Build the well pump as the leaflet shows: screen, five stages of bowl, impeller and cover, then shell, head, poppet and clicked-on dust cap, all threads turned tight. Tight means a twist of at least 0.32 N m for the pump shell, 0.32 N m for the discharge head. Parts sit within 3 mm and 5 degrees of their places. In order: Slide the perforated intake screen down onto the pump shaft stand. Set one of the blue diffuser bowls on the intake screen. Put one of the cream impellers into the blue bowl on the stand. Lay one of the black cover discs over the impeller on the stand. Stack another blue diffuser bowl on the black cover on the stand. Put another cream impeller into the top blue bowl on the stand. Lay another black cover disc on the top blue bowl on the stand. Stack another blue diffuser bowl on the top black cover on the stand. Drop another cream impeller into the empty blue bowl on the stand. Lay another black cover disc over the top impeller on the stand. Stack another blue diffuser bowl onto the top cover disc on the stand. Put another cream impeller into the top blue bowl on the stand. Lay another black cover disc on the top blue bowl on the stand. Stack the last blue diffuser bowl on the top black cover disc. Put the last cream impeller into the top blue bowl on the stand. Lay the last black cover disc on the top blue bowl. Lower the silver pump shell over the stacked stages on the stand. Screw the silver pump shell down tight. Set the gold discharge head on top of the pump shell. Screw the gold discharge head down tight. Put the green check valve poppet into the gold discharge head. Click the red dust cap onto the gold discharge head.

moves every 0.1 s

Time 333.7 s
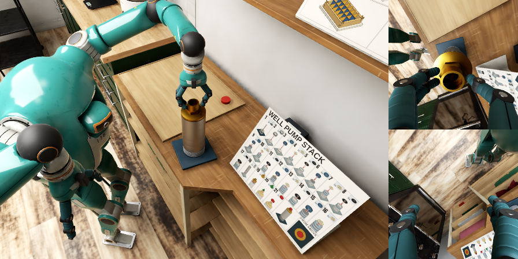C549 R432651318501600499511501599126t500425646i512574647m488574647e376618276 L501662418500600500599500513050t500534645i512467646m488467646e470607486

L500499500500444500500e496489499
L500499501500444501500
L499500501499444501500
L499499500499444500500
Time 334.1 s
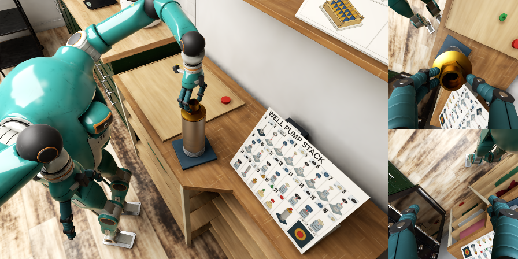C549 R432651318501600499511501599126t500425646i512574647m488574647e376619276 L501662418500600500557500582050t500534645i512467646m488467646e469603486

L499500500500444500500
L499500500500446500500
L500500500500460500500
L500499500500476500500
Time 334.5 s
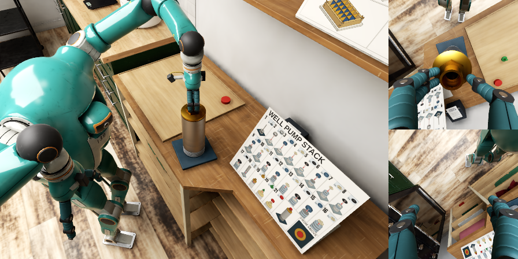C549 R432651318501600499511501599126t500425646i512574647m488574647e376619276 L501662418500600500494500600050t500534645i512467646m488467646e467600485

L499500500500489501500
hold
L500500500500500500500
hold
Lt500496500i500504500m500504500
Lt500488500i500512500m500512500
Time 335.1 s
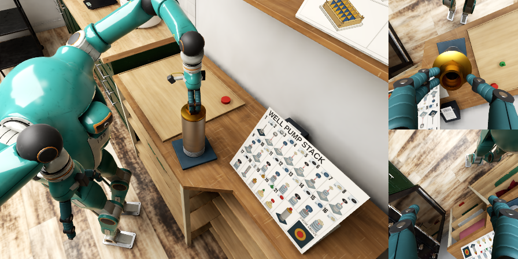C549 R432651318501600499511501599126t500425646i512574647m488574647e376619276 L501662418500600500488500599049t500533645i512468646m488467646e467600485

hold
Lt500498500i500501500m500501500
Lt500494497i500505498m500505498
Lt500485494i500512496m500511496
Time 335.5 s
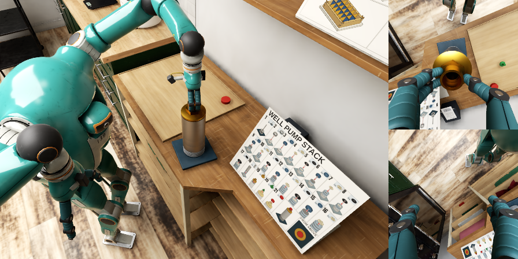C549 R432651318501600499511501599126t500425646i512574647m488574647e376619276 L501662418500600500488500599036t500526645i512473646m488473646e467600485

L500500501500504500500t500479492i500517495m500517495e498497500
L500500500500523500500t500481493
L501500500500543500500t500480493i500518495m500518495
L501500500500553500500
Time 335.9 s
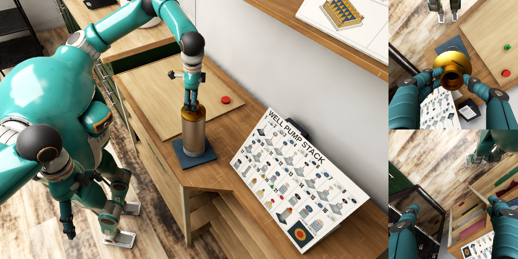C549 R432651318501600499511501599126t500425646i512574647m488574647e376618276 L501662418500600500530500596033t500524644i512474646m488474646e468601485

L500500500500556499500m500517495
L500500500500556499500
L500500499501556500500
L500500499501556500500
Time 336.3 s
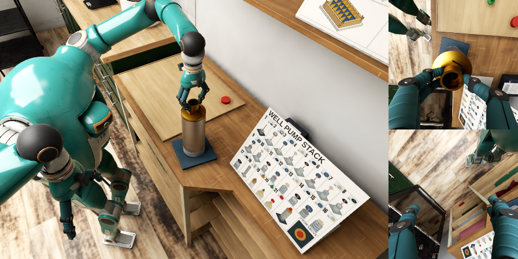C549 R432651318501600499511501599126t500425646i512574647m488574647e376619276 L501662418500600500590500544033t500525645i512475646m488475646e470605486

L499500499500556500500
L499500500500556499500
L499500500500556499500e502505500
L499500500501557500500
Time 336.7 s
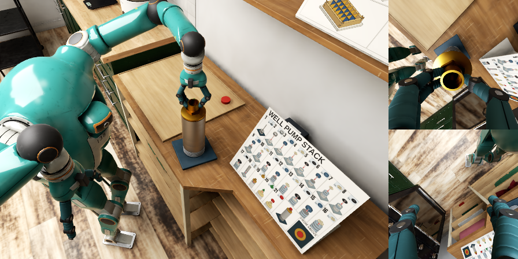C549 R432651318501600499511501599126t500425646i512574647m488574647e376618276 L501662418500600500593500464033t500525645i512475646m488475646e471609486

L498500500501556500500
L498500500500556500500
L498500500500556500500
L498500501500556500500
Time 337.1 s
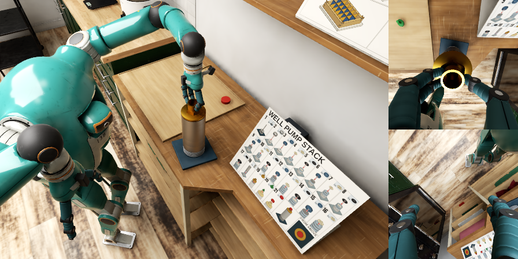C549 R432651318501600499511501599126t500425646i512574647m488574647e376618276 L501662417500600500546500411033t500525645i512475646m488475646e472612486

L498500501501557499500
L498500501501556499500
L498500501500556500500t500478492i500516495m500515496e501504501
L498500502500556500500
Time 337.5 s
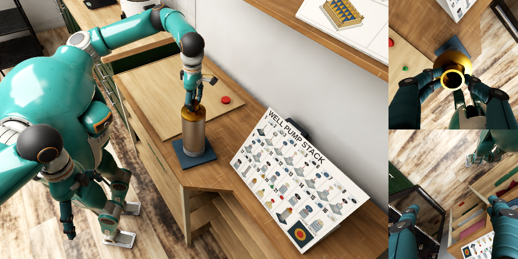C549 R432651318501600499511501599126t500425646i512574647m488574647e376618276 L501662417500600500457500410033t500525645i512475646m488475646e473615486

L498500502501556500500
L498500502501556500500
L499500502500556500500
L499500502500556500500
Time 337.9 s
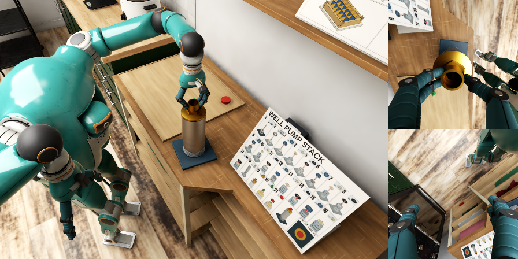C549 R432651318501600499511501599126t500425646i512574647m488574647e376618276 L501662418500600500404500471033t500525645i512475646m488475646e474618486

L499500502501556499500
L499500502501555499500
L500500502500556500500
L500500502500556500500e501502501
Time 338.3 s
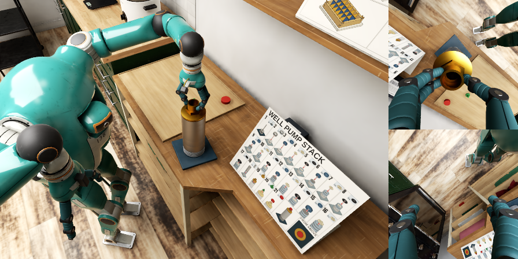C549 R432651318501600499511501599126t500425646i512574647m488574647e376618276 L500662418500600500413500550033t500525645i512474646m488475646e475621486

L500500502500554500500
L500500502501540499500
L500500501501524499500
L500500501500511500500
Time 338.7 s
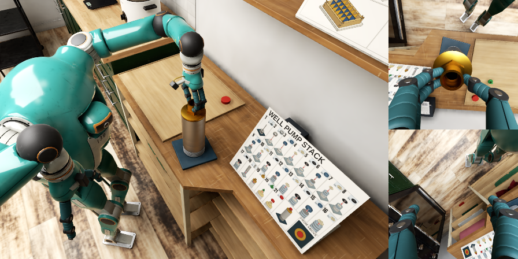C549 R432651318501600499511501599126t500425646i512574647m488574647e376619276 L501662418500600500448500586033t500525645i512474646m488474647e475622486

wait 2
Lt500484494i500513496m500513496
Lt500495499i500505499m500504499
Lt500501500i500499500m500499500
Lt500502500i500498500m500498500
Lt500503500i500497500m500497500
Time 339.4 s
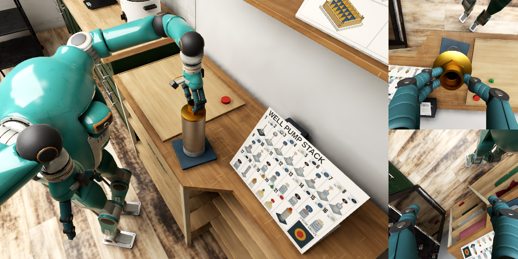C549 R432651318501600499511501599126t500425646i512574647m488574647e376619276 L501662418500600500449500586037t500526645i512472647m488472647e475622486

Lt500504500i500497500m500496500
Lt500507500i500494500m500495500
Li500496500
Li500498500m500498500
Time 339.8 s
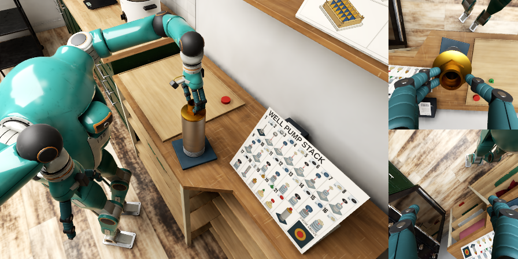C549 R432651318501600499511501599126t500425646i512574647m488574647e376619276 L501662418500600500449500586048t500532645i512467647m488468647e475622486

hold
L500500500500497500500
L500500500500478500500
L500500500500457500500
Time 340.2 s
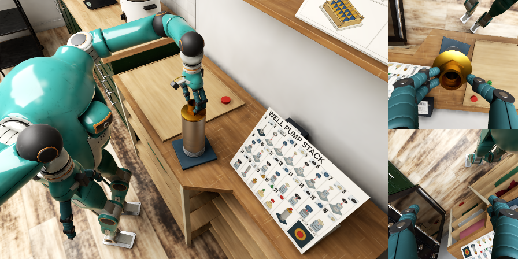C549 R432651318501600499511501599126t500425646i512574647m488574647e376619276 L501662418500600500438500579050t500534645i512467647m488467647e475621486

L499500499500447500500
L499500499500444500500
L500500499499444501500
L500500499499444501500e498492501
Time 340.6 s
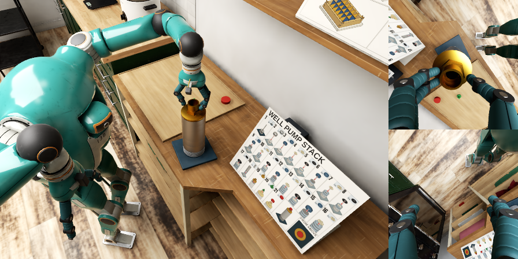C549 R432651318501600499511501599126t500425646i512574647m488574647e376619276 L500662418500600500402500521050t500534645i512467647m488467647e474620486

L500500500500445500500
L500499500500445500500
L501500499499444500500
L501500499500444500500
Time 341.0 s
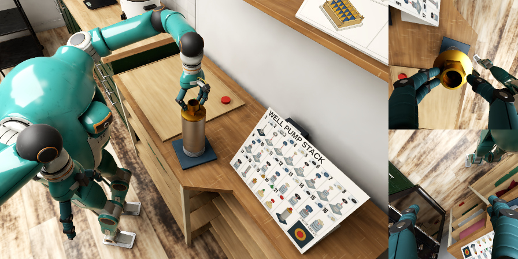C549 R432651318501600499511501599126t500425646i512574647m488574647e376619276 L501662418500600500424500435050t500534645i512467647m488467647e474617486

L500500500500444500500
L500500500499445500500
L501500500499445500500
L501500500500445501500e497491499
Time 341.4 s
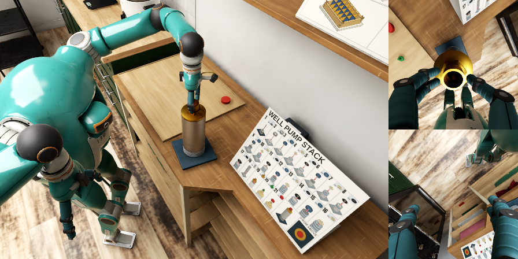C549 R432651318501600499511501599126t500425646i512574647m488574647e376619276 L501662418500600500496500400050t500534645i512467647m488467647e473615486

L501500500500444501500
L501499500500444500500
L501500500500444500500
L500500500499444500500
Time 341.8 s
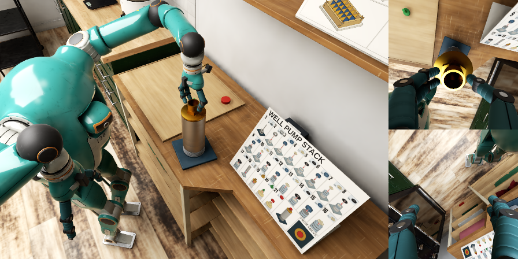C549 R432651318501600499511501599126t500425646i512574647m488574647e376619276 L501662418500600501563500422050t500534645i512467647m488467647e472611486

L500500501499444500500
L500500501500444501500e496490500
L500500501500445501500
L500499501500445500500
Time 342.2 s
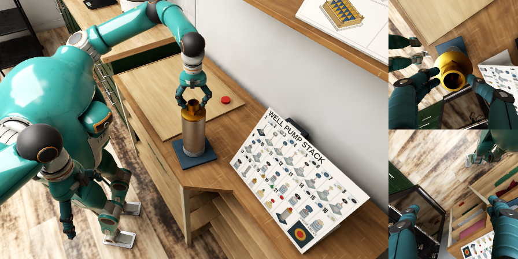C549 R432651318501600499511501599126t500425646i512574647m488574647e376619276 L501662418500600500600500503050t500534645i512467647m488467647e470607486

L500500501500445500500
L500500500499444500500
L500500500499444500500
L499500500500445500500
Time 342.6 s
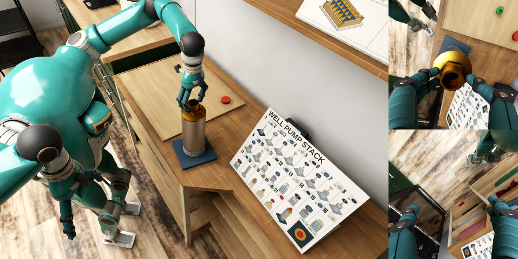C549 R432651318501600499511501599126t500425646i512574647m488574647e376619276 L501662418500600500566500575050t500534645i512467647m488467647e469604486

L499500501500444501500e495488498
L499500500499447501500
L500500500499460500500
L500499500500477500500
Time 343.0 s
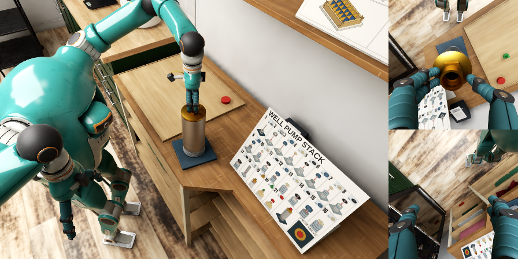C549 R432651318501600499511501599126t500425646i512574647m488574647e376619276 L501662418500600500499500600050t500534645i512467647m488467647e467600485

L500500500500489500500
hold
hold
hold
Lt500492500i500508500m500509500
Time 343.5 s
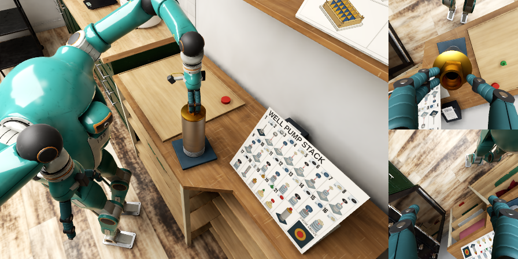C549 R432651318501600499511501599126t500425646i512574647m488574647e376619276 L501662418500600500489500599050t500534645i512467647m488467647e467600485

Lt500489500i500512500m500512500
Lt500489500i500512500m500512500
Lt500497499i500503499m500503499
Lt500490496i500507497m500508497
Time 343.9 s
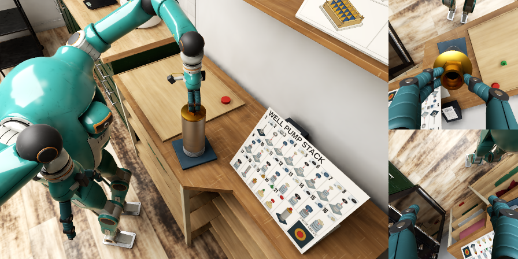C549 R432651318501600499511501599126t500425646i512574647m488574647e376619276 L501662418500600499489501599036t500527646i512474647m488474648e467599485

Lt500481493i500514495m500515495
L500500501500512500500t500481493i500515495m500516495
L500500501501534500500t500479492i500518494m500519494
L500500500501550500500
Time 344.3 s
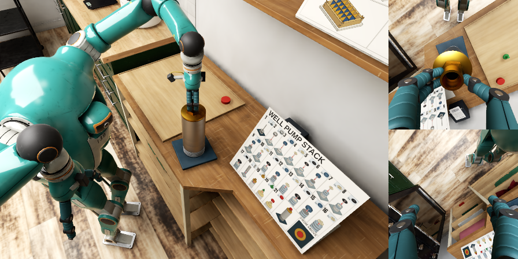C549 R432651318501600499511501599126t500425646i512574647m488574647e376619276 L501662418500600500503500600034t500525644i512474646m488474647e468601485

L501500500501555500500i500518495
L500500500500556500500i500517495
L500500500500556500500t500485495i500513497m500514496
L500500500500556499500t500486496i500512497
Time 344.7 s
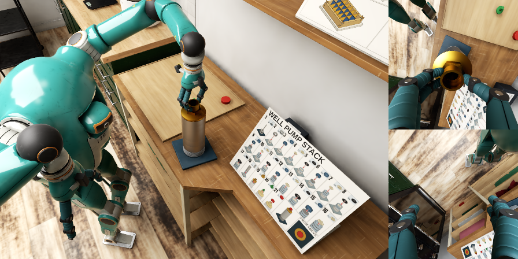C549 R432651318501600499511501599126t500425646i512574647m488574647e376619276 L501662418500600500580501560033t500525645i512475646m488474646e470606486

L500500500501556499500t500484495i500514497m500515496e502505500
L500500500501556500500t500485495i500512497m500514496
L500500500501556500500t500484495i500512497
L500500500500556500500t500481494i500514496m500515496
